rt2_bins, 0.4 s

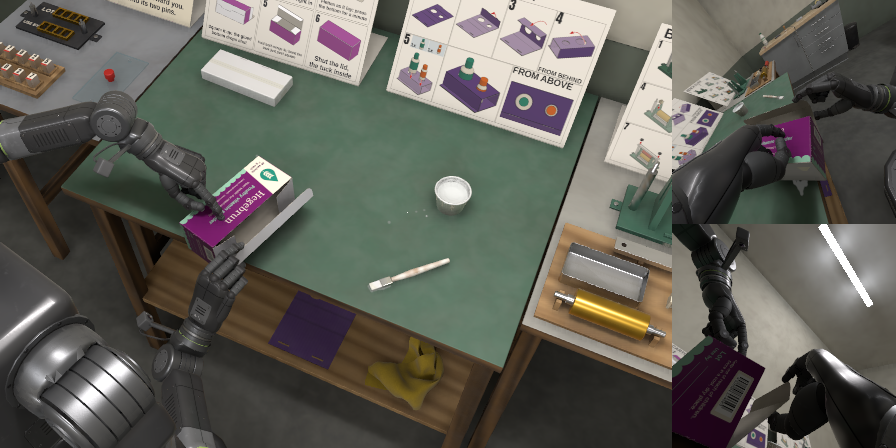R 400 -63 877, 100 3 -5, 5 -4 100, 28, tips 14 17 124, 15 76 125, 6 43 74, -10 41 66, -21 39 59. L 429 78 889, -4 -13 -99, -39 91 -10, 0, tips 33 -78 94, 29 -111 121, 5 -40 64, -10 -38 58, -22 -37 55. Base. Camera -91 -622 1976, 48 34 -81, 59 -81 1

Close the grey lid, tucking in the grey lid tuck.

0 128 136 121 128 127 127 182 129 128 128 128 128 128 128 128 128 128 128 128 128 128 128 128 128 128 128 128 128 255 128 128 128 128 129 128 128 128 128 128 128 128 128 128 128 128 128 128
